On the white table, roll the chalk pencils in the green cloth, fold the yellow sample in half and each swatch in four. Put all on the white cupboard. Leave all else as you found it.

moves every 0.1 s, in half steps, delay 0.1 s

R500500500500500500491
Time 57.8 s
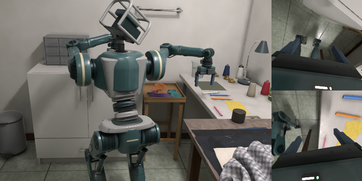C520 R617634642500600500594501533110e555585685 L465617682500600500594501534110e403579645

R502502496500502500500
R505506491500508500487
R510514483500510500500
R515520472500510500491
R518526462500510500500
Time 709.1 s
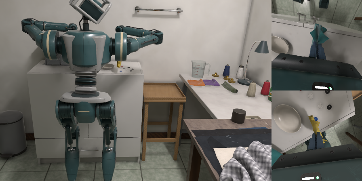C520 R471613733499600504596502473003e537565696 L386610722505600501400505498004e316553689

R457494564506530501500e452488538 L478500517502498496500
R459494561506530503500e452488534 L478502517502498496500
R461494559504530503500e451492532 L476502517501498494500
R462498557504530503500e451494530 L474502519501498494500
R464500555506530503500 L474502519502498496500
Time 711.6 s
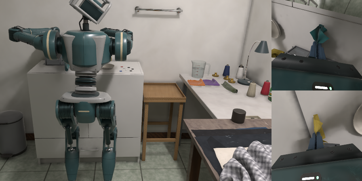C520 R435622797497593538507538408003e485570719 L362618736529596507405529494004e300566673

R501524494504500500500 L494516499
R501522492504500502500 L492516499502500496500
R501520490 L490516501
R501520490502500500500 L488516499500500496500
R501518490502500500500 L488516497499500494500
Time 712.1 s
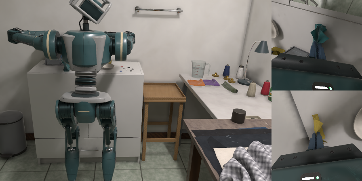C520 R436628795497591541507542409003e490573719 L360623736533594507406533493004e299568671

R501518490504500500500 L488516499
R501520490 L486516500502500496500
R501524488502502500500e512500499 L486518500502500496500
R500526486 L488520499500500496500
R501524488502500502500 L488520499500500496500
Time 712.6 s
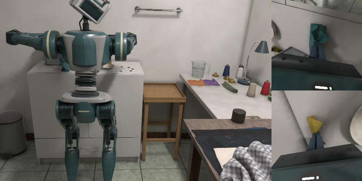C520 R436634792497590544507544410003e493574719 L357627735537593507407537493004e297571668

R503520490 L488524499500500496500
R501510494502500500500 L488526499500500496500
L488526499
L490522497502500498500
L494514499502500498500
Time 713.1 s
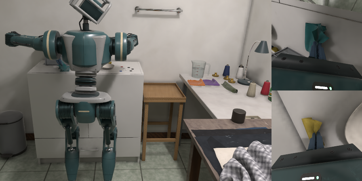C520 R436638790497589545507545411003e495576718 L353634735540591507409540494004e297573666

L496508500500500498500
L498502500e500494502
hold
hold
hold
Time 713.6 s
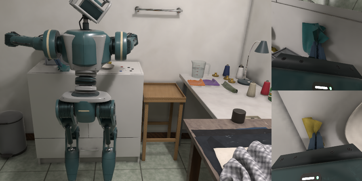C520 R436637790497589545507545411003e494575719 L352636735541591507409542494004e296573666

hold
R500500502
L500498502
R500500502
hold
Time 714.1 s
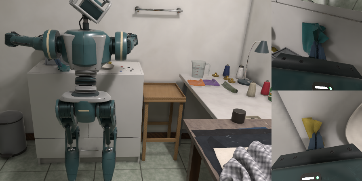C520 R436638790497589545507545411003e494575719 L352636735541591507409542494004e296573666

hold
hold
R500504498 L498506498
R500506496 L496510498
R501508494 L494512499
R502508496 L494512501
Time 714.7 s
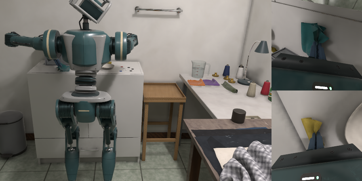C520 R436638790497589545507545411003e494575719 L352637735541591507409542494004e296573666

R502508496 L494512501
R500508496 L496510500
L498506498
hold
L500502500
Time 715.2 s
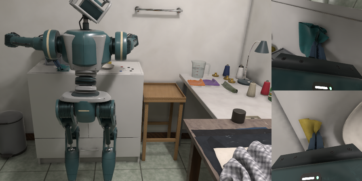C520 R436640789497589545507545411003e495576718 L351639735541591507409542494004e296574665

hold
R500500498500500500511 L500502500500500500510
R500498496 L496500500
R502496496500500500515 L494498501500500500513
R502494496 L494494501
R501496494500500500506 L494494501500500500506
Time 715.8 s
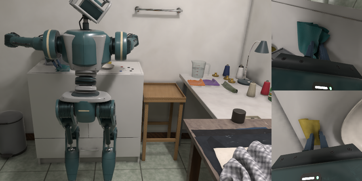C520 R436640788497589545507545411019e496576718 L350639735541591507409542494019e296574665

R501496494 L496496500
R502496496500500500505 L496496500500500500505
R500496498 L496494500
R500494496 L496494498
R499488494498500500500 L494490499500500502500
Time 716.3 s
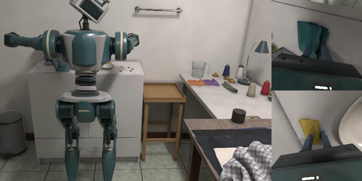C520 R436638787497589545507545411030e497575718 L348637735541591507409542494030e296574664

R499482494496500500500 L492482499500500504500
R499474494494500499500 L492474499499500506500
R501470492494500499500 L490470497499500506500
R501468492494500501500 L490468497499500506500
R501470494494500501500 L492470497499500506500
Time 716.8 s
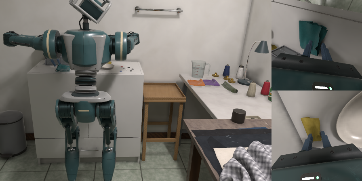C520 R436632785497591541507541409030e497573718 L346631735537593507408538494030e295572663

R500476496494500499500 L494476499501500506500
R500486496494500499500 L496484500500500504500
R500492498 L498492500
hold
hold
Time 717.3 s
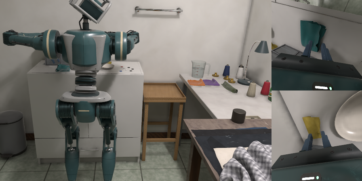C520 R436627784497593537507537408030e497570718 L345626734534594507406534494030e295570663

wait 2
R500500500499486494500 L500500500503512506500
R500500502499474490503 L502500500505526509500
R500502504499470488500 L504500500507532509500
R500502504499468488500 L506502501507532509503
R500502502499468488500 L508502501507532509500
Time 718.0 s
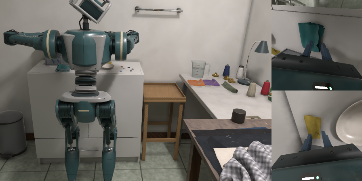C520 R436627784497593536524536410033e496570718 L345626734530595505405529510030e296570665

R500500504499470488500e494492501 L510500501507532509500e508492513
R501500506499470488500 L512498503507532509500e505490511
R501500506499468488500 L512498503507532509500e508492515
R501502506499468488503 L512500503507530509500
R501502506499470488500 L512500503507530507503
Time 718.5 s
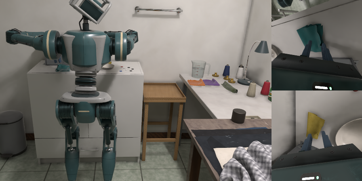C520 R436628786498594534553530421033e494569718 L348627735522597504410519540033e298569669

R500502504499470490500 L510500501507532507500
R500502504499468490500 L508500501507532509500
R500502504499470490500 L510502501505530509500
R500504504499472490500 L510502501503530508500
R500506504499472490500 L510504501501530506500
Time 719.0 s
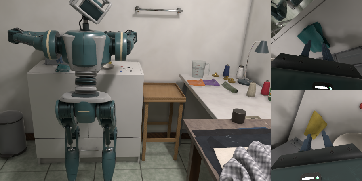C520 R437628787497595532577522440036e493570719 L351627735515599504425509566036e299568672

R500506504497472490500 L510506501501528506500
R501506506497472490500 L510508501501528506500
R498506504499472492500 L510510501501530506500
R500506504499472492500e494498501 L510510501501530508500
R500508504499472490503 L510508499501530508503
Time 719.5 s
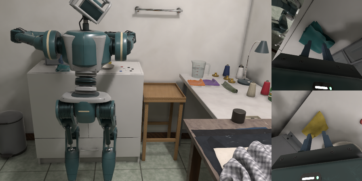C520 R437630788497595530592514463036e491571719 L354629736510599501446505584036e302568676

R500508504499472490500 L508508499501530506500
R498508502497470492500 L506510501501528506500
R500506502497472492500 L506508501501528506500
R500504502499472492500 L506506499501530508500
R500502502499472490500 L504504500501530508500e507492509
